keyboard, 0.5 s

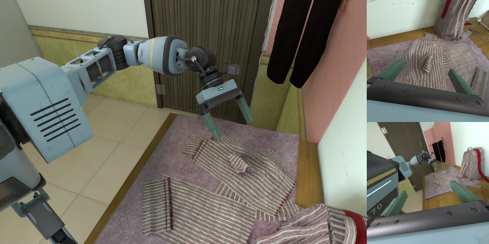R -232 302 -81, 39 7 92, 91 11 -40, 110. L 127 411 461, 41 67 -63, -84 0 -54, 110. Camera 533, -2 65 76, 100 3 0

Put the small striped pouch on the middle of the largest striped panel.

esc
